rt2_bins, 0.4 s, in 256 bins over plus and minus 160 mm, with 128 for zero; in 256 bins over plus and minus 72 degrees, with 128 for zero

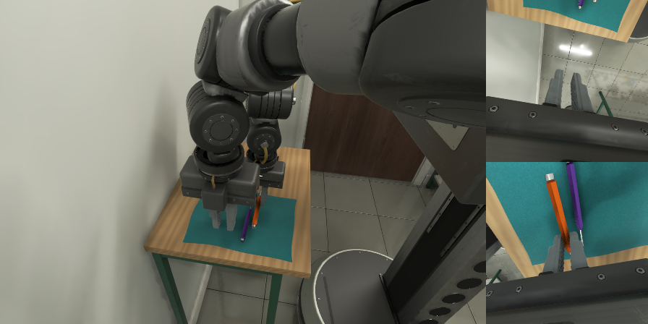R 474 26 56, 1 0 -100, 99 -14 1, 11. L 538 217 206, 0 0 -100, -99 15 0, 14. Base. Camera 489 521 589, 4 -77 -63, -100 -5 0

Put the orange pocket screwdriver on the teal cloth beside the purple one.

0 112 139 99 128 128 127 255 128 128 128 128 128 128 222 128 128 128
